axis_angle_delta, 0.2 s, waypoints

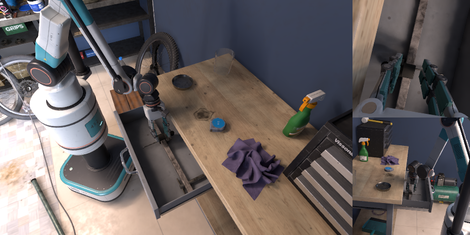R 532 -14 71, 25 -24 -94, -70 -72 0, 46. Camera 783 -531 873, -21 61 -77, 95 32 -1

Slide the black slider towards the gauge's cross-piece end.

position: -0.1 0.1 -1.2
